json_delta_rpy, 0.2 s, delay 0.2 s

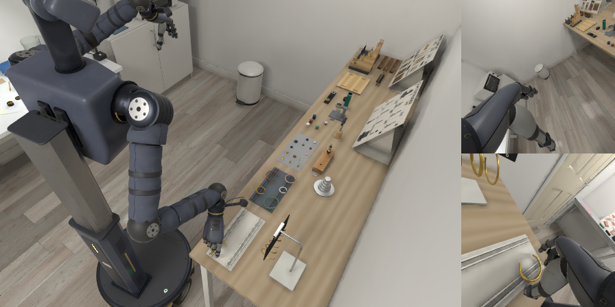R 38 -453 841, -1 0 -100, -93 -36 1, 53, tips 15 0 124, 15 93 126, 6 43 74, -10 40 66, -22 39 60. L 546 42 1322, 0 0 -100, -100 0 0, 96, tips 15 12 123, 21 -106 124, 4 -106 125, -13 -107 122, -28 -104 102. Base. Camera -421 -689 1945, 61 27 -74, 43 -90 3

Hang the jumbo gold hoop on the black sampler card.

{"right": {"position": {"x": -0.9, "y": -0.1, "z": -4.0}}}
